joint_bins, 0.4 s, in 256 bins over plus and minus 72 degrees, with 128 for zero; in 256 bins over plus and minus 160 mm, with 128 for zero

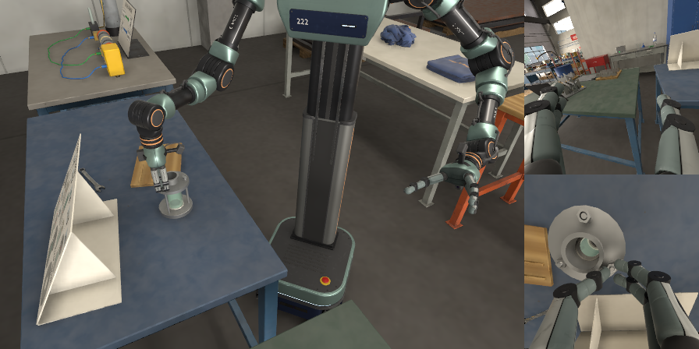R joints 26 15 68 14 -94 -47, 548 -361 127, 0 0 -100, 75 66 0, 4, tips 0 -11 146, 12 12 147, -12 10 146. L joints -31 47 95 4 30 110, 467 381 247, 91 -40 -7, -41 -87 -28, 126, tips 0 75 145, 12 -74 147, -12 -74 147. Torso joints 933. Base. Camera 1235 228 808, -75 -29 -60, -36 93 0

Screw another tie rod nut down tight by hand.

128 128 131 128 126 91 0 128 124 129 128 129 130 128 128 128 128 128 128 129 128 127 255 128 128 128 128 128 128 128 128 128 128 128 128 128
